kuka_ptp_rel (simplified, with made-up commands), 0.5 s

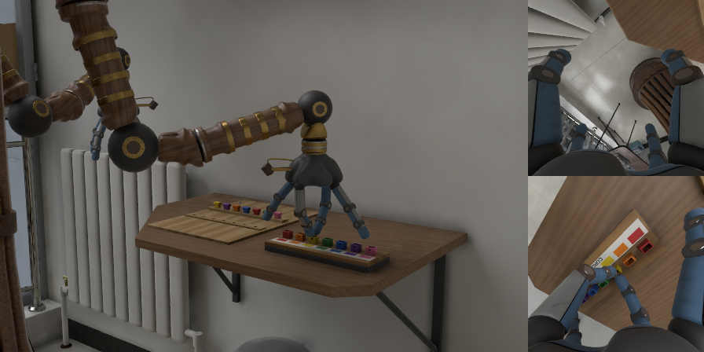R joints 83 12 -34 97 7 -107 -38, 389 -673 60, 0 0 -100, 99 -17 0, 5, tips 0 -13 179, 137 0 165, 0 12 178, -137 0 165. L joints -68 29 66 106 -29 -116 81, 592 85 175, 0 0 -100, 0 -100 0, 195, tips 0 110 179, 110 0 179, 0 -110 179, -110 0 179. Torso joints 518. Camera -939 -1260 432, 87 47 -17, 48 -88 0

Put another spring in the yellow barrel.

R: PTP_REL {A1 -0.03, A2 0.00, A3 0.01, A4 -0.17, A5 -0.01, A6 0.17, A7 0.00}
R: GRIP(7.9)
R: SET_thumb({thumb_x 0.0, thumb_y -3.8, thumb_z 1.1})
R: SET_middle({middle_x 0.1, middle_y 3.4, middle_z 1.1})
